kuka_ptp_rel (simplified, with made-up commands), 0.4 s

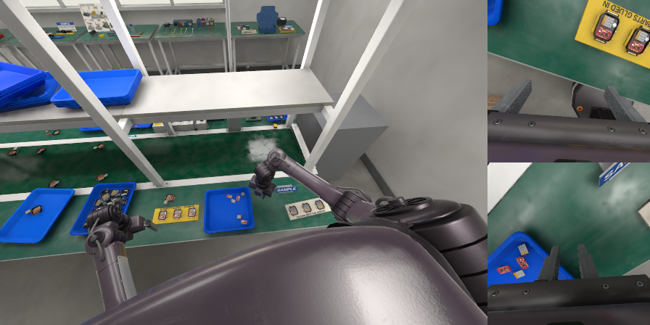R joints 16 31 -30 82 -78 -55 150, 418 -226 72, 0 -1 -100, -76 -65 1, 26. L joints -3 -1 18 96 -10 -92 -8, 420 322 107, 0 0 -100, 0 -100 0, 110. Torso joints 873. Base. Camera 123 -26 825, 55 -21 -81, -35 -94 0

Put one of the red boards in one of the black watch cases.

R: PTP_REL {A1 10.26, A2 -11.36, A3 -8.63, A4 -12.90, A5 4.31, A6 -2.70, A7 -12.15}
L: PTP_REL {A1 -0.07, A2 -0.03, A3 0.00, A4 0.12, A5 -0.01, A6 -0.01, A7 0.00}
